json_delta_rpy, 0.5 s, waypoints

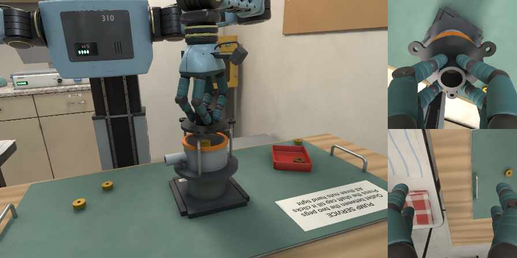R 470 -234 243, 0 0 -100, 0 100 0, 112, tips 19 -66 131, 19 66 131, -19 66 131, -19 -66 131. L 501 242 186, 0 0 -100, 60 -80 0, 10, tips 19 12 130, 19 -14 131, -19 -15 131, -19 14 130. Base. Camera 966 146 322, -93 15 -33, 17 98 -4

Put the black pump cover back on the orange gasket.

{"right": {"position": {"x": -0.2, "y": -0.1, "z": 0.1}, "rotation": {"roll": -0.2, "pitch": -0.2, "yaw": 0.0}}, "left": {"position": {"x": 0.0, "y": -0.2, "z": -9.6}, "rotation": {"roll": 0.0, "pitch": 0.1, "yaw": -0.5}, "grip": 0.00, "thumb": {"thumb_x": -0.2, "thumb_y": -9.7, "thumb_z": -3.4}, "index": {"index_x": 1.0, "index_y": 15.9, "index_z": -6.9}, "middle": {"middle_x": 1.0, "middle_y": 16.0, "middle_z": -7.0}, "ring": {"ring_x": 1.0, "ring_y": -14.0, "ring_z": -5.0}}, "base": {"forward": -0.2, "left": 0.0, "turn_left": 0.0}}
